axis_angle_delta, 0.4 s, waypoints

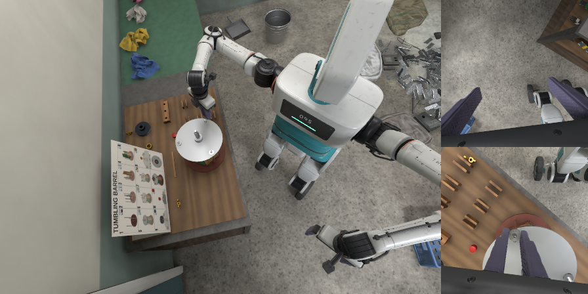R 280 -404 231, 0 -1 -100, 13 99 -1, 21. L 428 311 240, 0 0 -100, 0 -100 0, 128. Base. Camera 618 91 1163, -25 -32 -91, -65 76 -10

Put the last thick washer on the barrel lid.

right position: 0.0 0.4 -0.2; rotation: 0.95 0.29 0.13 0.5; gripper: 0.0
left position: 0.0 0.0 0.0
base: 0.0 0.0 0.0
